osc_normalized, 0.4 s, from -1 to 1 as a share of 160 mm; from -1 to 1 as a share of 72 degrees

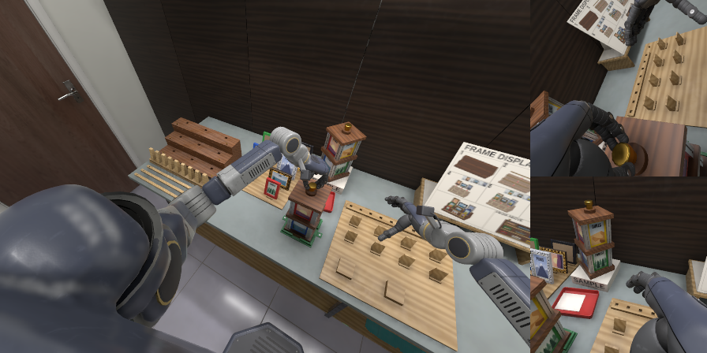R 584 -118 287, -1 58 -81, 100 2 0, 96, tips 15 -31 112, 21 124 112, 4 125 113, -13 125 109, -29 120 90. L 584 124 306, 0 1 -100, -69 73 0, 22, tips 17 -29 124, 24 -65 125, 6 -65 125, -10 -41 58, -21 -40 53. Base. Head 30 48. Camera 102 38 873, 57 33 -75, 50 -87 0

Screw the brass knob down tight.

[0.000, 0.000, 0.000, 0.000, 0.000, 0.000, -1.00, 0.000, 0.000, 0.000, 0.000, 0.000, 0.000, 0.000, 0.000, 0.000, 0.000, 0.000, 0.000, 0.000, 0.000, 0.000, 0.003, 0.002, -0.004, 0.003, 0.001, -0.630, 0.85, 0.004, -0.014, -0.004, -0.003, 0.012, -0.005, 0.002, 0.009, -0.002, -0.006, -0.005, -0.004, -0.001, -0.002, -0.006, 0.000, 0.000, 0.000, 0.000, 0.000]
